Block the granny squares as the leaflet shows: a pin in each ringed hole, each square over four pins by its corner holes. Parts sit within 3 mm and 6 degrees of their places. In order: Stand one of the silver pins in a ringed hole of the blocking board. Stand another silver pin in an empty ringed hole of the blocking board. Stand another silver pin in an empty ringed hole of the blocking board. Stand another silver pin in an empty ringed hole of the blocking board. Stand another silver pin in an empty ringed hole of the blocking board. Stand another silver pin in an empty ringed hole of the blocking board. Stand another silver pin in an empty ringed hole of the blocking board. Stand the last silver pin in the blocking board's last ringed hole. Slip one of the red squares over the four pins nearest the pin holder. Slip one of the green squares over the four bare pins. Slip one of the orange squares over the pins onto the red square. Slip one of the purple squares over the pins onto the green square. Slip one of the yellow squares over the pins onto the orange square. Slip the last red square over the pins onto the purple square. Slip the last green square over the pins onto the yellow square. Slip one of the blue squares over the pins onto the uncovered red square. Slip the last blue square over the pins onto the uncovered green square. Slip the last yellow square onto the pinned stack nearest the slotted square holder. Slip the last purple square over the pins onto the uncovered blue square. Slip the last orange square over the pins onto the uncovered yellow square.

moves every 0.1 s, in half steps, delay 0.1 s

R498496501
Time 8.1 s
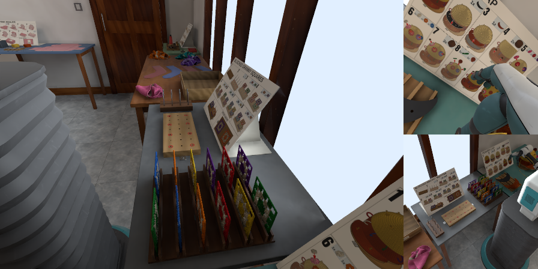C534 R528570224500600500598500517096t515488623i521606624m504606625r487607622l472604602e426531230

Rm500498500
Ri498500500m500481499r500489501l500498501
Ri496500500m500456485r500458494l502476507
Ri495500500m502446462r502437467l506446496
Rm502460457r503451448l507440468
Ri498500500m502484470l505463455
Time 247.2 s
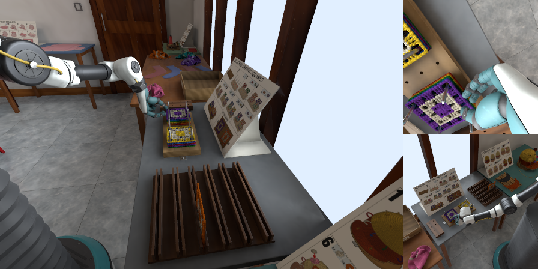C534 R463595431575550543454586480012t515533624i524560625m507560625r490540566l479539559e399528354

hold
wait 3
R498496497
hold
hold
hold
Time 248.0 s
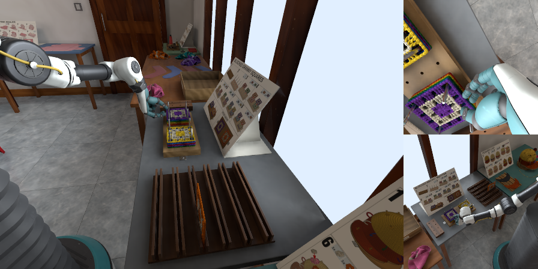C534 R463595431575550543454586480012t515533624i524560625m507560625r490540566l479539559e399528354

R489484497504506500500
R482472489510516501500t500497500i500504500m500504500
R487466469520532502500
R501466446532548503500t500497500
R514468428539560503500
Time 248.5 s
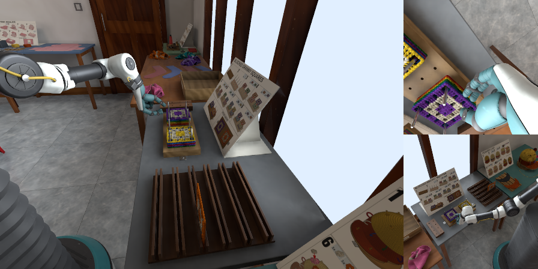C534 R462591428579548538451587492017t515531624i523563625m507563625r490540566l479539559e396533349

R521468416542564506500
R528470412544564505500
R529470410546564504500
R532472410546566504500
R533472409546564504500
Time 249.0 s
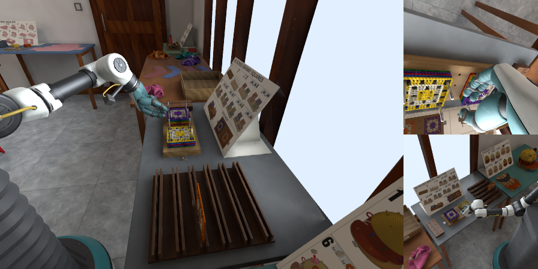C534 R468583406590543507459577550020t515529624i524564625m507564625r490540566l479539559e393546328

R538474409545564502500
R539478406545564502500
R540480405544564500500
R540482405544564500500
R543484402546566499500
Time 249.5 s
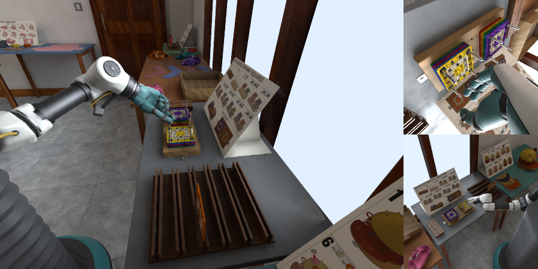C534 R479578378582551473504543590020t515529624i524564625m507564625r490540566l479539559e398551307

R545488398546566499500
R546492391543566498500
R547494385541568499500
R547496381541568499500
R549498380539566500500
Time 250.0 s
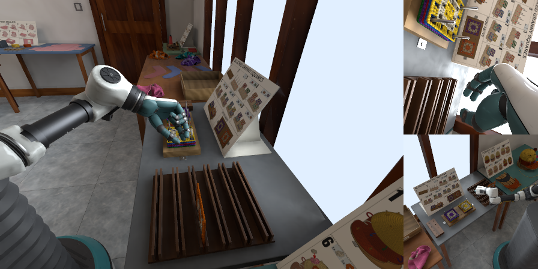C534 R490576349559566453557507582020t515529624i524564625m507564625r490540566l479539559e411547284

R547502376538564501500
R545504377536562502500
R540506385533556502500
R536506394529552502500
R524504422523540503500
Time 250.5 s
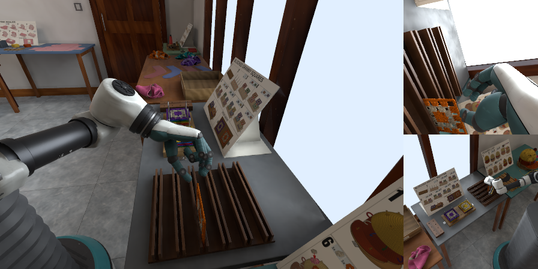C534 R501579318532582453591488541020t515529624i524564625m507564625r490540566l479539559e430528260

R516502452517528502500
R507500480507516500500
R500498496
hold
R498496501500500500500
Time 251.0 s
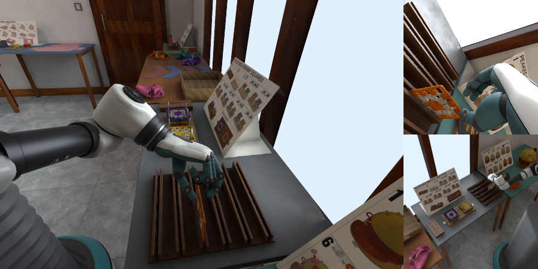C534 R503580309523587456596486523020t515529624i524564625m507564625r490540566l479539559e438514253

hold
hold
hold
hold
R498498504
R499498505
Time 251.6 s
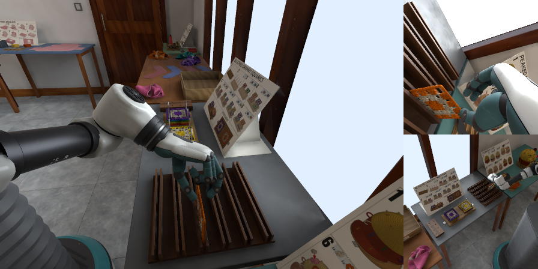C534 R503580308523587457596486523020t515529624i524564625m507564625r490540566l479539559e438514253

hold
hold
hold
R501516502
R502534503500502500500
R498540504t500504499i500498499m500498499r500500499
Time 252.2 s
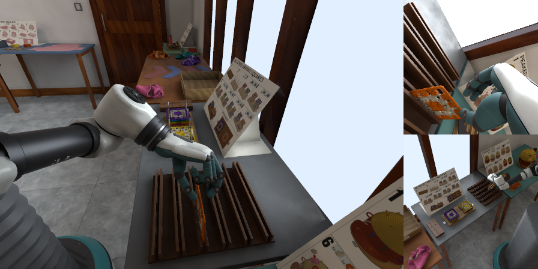C534 R504581309523587456596486523020t515529624i524564625m507564625r490540566l479539559e437517254

R498530504t500504500i500495500m500495500
R497516502
R499504503t500502501m500496501
Rt500503500i500495500m500495500
Rt500504500i500495500m500495500r500500501
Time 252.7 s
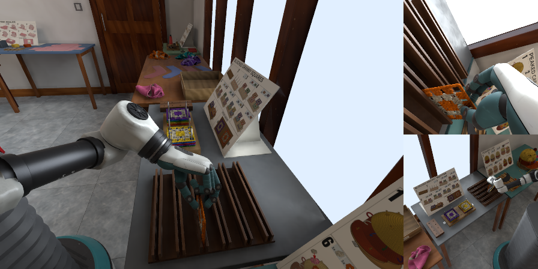C534 R504588309522587456597486522011t515533624i524560625m507559625r490540566l479539559e431525257

Rt500504500i500495500m500494500
Rt500504500i500494500m500495500
Rt500503499i500499499m500498499
Rt501508497i499497498m499497497r500500498l500500499
Rt501514494i498496497m499495496r500500497l500500497
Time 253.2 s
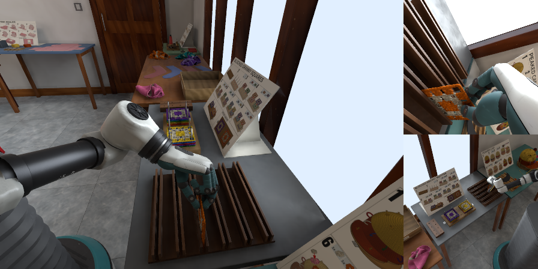C534 R504588309522587456597486522003t515535625i524554626m507554626r490540566l479539559e431525257

R498492501t501514495i499494498r500500497
R498470501i499494498m499493497r500500497l501500498
R499448503497498499500r500500497l501501498
R495440512487488498500r500500497l501501498
R491446524475474496500r500500497l500500498
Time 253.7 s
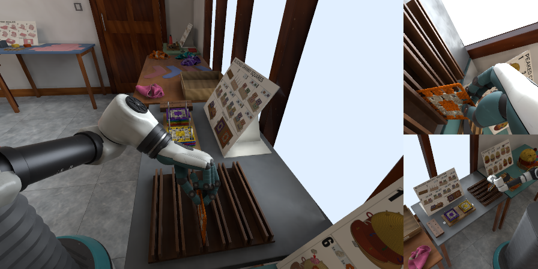C534 R504583309523587456596486522001t515537624i524554625m506554625r490540562l479540556e434520255

R485458546462462494500r500500497l500500498
R478468566452452493500
R470476577449448492500r500501498l500501498
R468482581447448491500
R466488582447446491500
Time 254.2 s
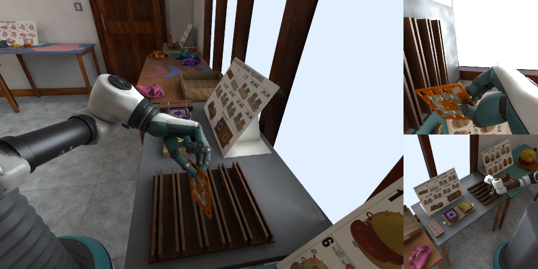C534 R500573321545568442582495557001t515537624i524554625m505554625r490540558l479541552e428531262

R466492582447446491500r499501499l500501499
R463494581448446493500
R462496579448448493500
R463498576448448493500m500494497r500501499
R463502576447446491500
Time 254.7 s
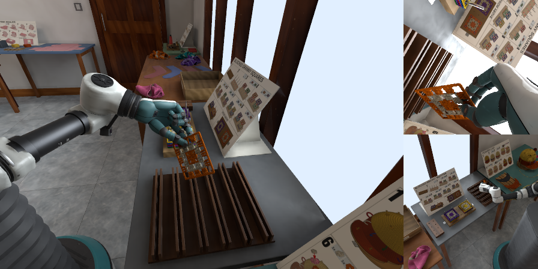C534 R494570340573539444552522583001t515537624i524554625m505554625r490542557l478542551e411546278

R462504575447446491500
R463506572448448493500
R465508568449448492500
R465512568448446493500
R466516566447446491500
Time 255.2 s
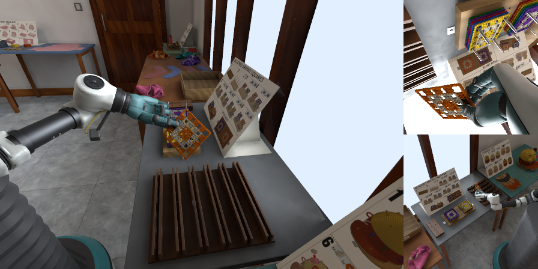C534 R485570360595512472516559579001t515537624i524554625m506554625r490542556l478542551e398552289

R468518565447446491500
R472522560448448490500
R475522561448448490500
R479528556448446490500
R481530552447446491500
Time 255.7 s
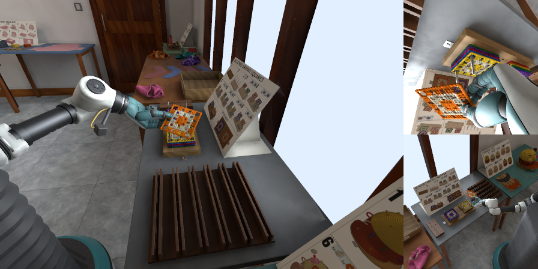C534 R478575378599501516491589545001t515537624i524554625m506554625r490542556l478542551e391553297

R486532540451450491500
R491528533457456493500
R495522519467466496500
R499510510477478497500
R498506501487488498500
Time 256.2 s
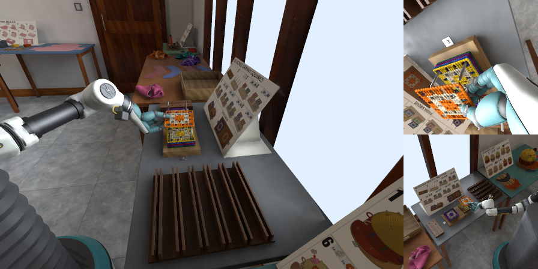C534 R474584392582511556489599497001t515537624i524554625m506554625r490542556l478542551e392552304

hold
hold
hold
hold
R498508501
R498520501498500501500
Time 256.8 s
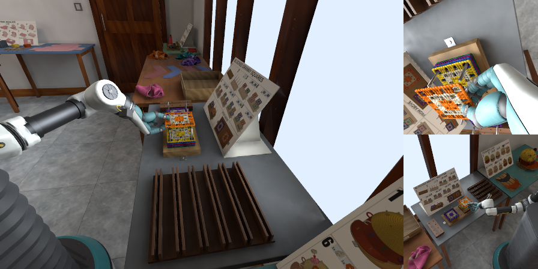C534 R473585392579513560490599491001t515537624i524554625m506554625r490542556l478542551e393552304

R498524501
R498520501
R497512499
hold
hold
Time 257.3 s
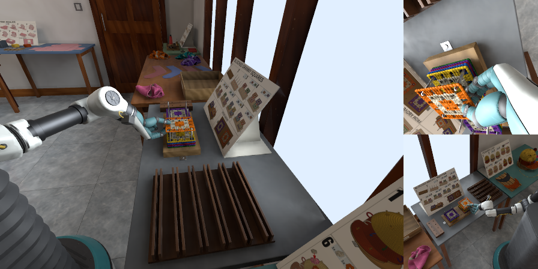C534 R473591392579514560490599490001t515537624i524554625m506554625r490542556l478542551e393552304

hold
hold
R500496500500500507500
R501496502498500513500
R501496502497500515500
R500500500497500518500i498493497r500501500
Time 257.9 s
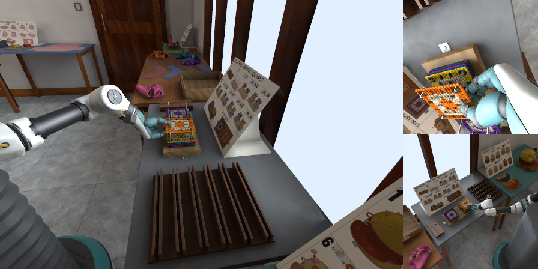C534 R474591392578519560484598489001t515537624i524554625m506554625r490542556l478542551e394552305

R502500499497500518500
R501498502497500515500
R501498502497500515500
R500498500498500513500t501510497i499495498m500495498
Rt500503499i500498499m500498499
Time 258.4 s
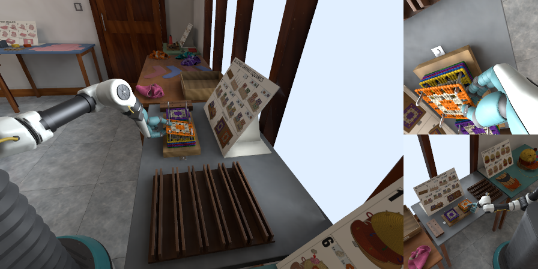C534 R474592392574532559470594487001t515537624i523553625m506554625r490543556l478542551e399551306

R497498499499500503500t500499500i500501500m500501500
Rt500497500i500503500m500503500
R498496501i500503500m500503500
Rt500498500
Rt501500500i500503500m500504500r500499502l500499501
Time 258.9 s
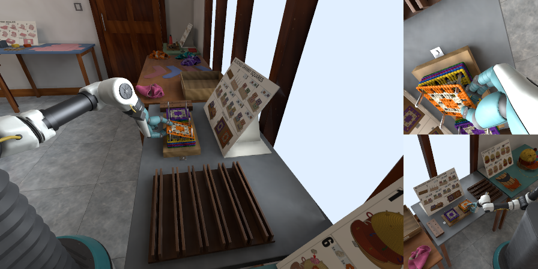C534 R474592392574534559468594487008t515534624i523557625m506557625r490543556l478542551e400551306

Rt500501500l500500503
R497496499501500502500t500501500r500497504l500498504
R496498500499500510500t500499500i500501500r500497504l500499503
R495500499497500518500t500499500l501497503
R491500501497498523500r500500502l501499503
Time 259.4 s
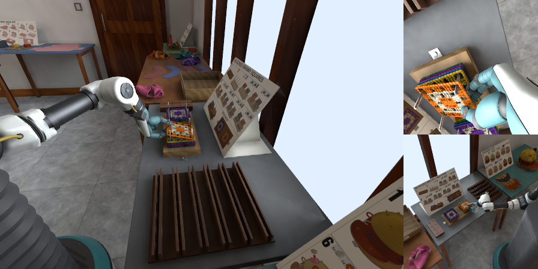C534 R474593392572537559463592486011t515534624i523559625m506560625r490539561l478540555e401551306

R486500499497498523500r500500502
R480500498496500521500r500500502
R479500496496500516500r500500502l500500502
R482502497497500511500
R486502499500500507500r500500502
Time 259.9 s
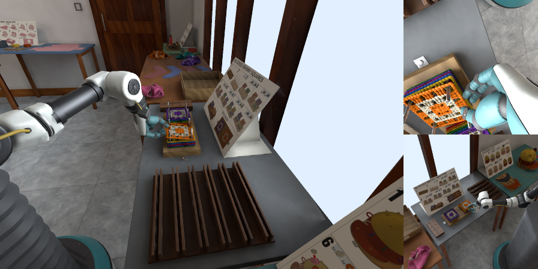C534 R470594391564550558449584484011t515534624i523560625m506560625r490539564l479539558e405549307

R493500500r500501501
Rr500501501
R503498501
R505498501
R505496501
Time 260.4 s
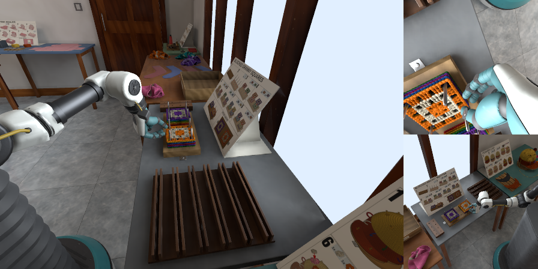C534 R469595391563553558446583483011t515534624i523560625m506560625r490540566l478539559e405549307

R503496501
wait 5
R497496499
hold
hold
hold
R486478496
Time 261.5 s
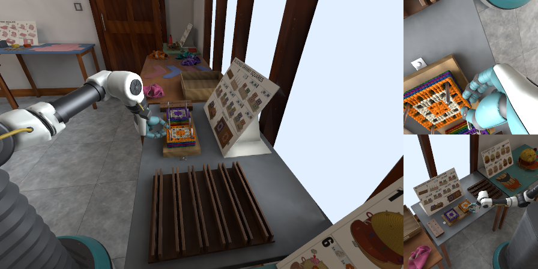C534 R470595391563553558446583483011t515534624i523560625m506560625r490540566l479539559e406549307

R475458493
R487442482
R512438468499500498500
R549446456491492489500
R575464450484486479500
